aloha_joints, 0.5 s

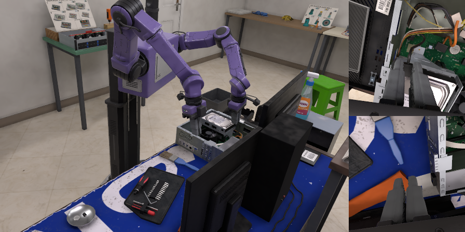R joints 168 24 0 131 -38 -37 62, 425 -287 929, 21 -2 -98, 33 94 5, 8. L joints 110 3 57 77 87 86 25, 528 8 863, 5 17 -98, -24 -95 -17, 13. Torso joints 695. Base. Camera 706 -1216 1532, -33 81 -49, 91 42 7
[1.921, 0.050, 0.987, 1.350, 1.516, 1.505, 0.437, 0.14, 2.941, 0.416, 0.005, 2.290, -0.658, -0.649, 1.074, 0.08, 0.695, 0.000, 0.000, 0.000]

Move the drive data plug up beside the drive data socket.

[1.917, 0.055, 0.981, 1.380, 1.505, 1.491, 0.468, 0.25, 2.974, 0.367, -0.480, 2.227, -0.495, -0.450, 0.436, 0.09, 0.695, 0.000, 0.000, 0.000]
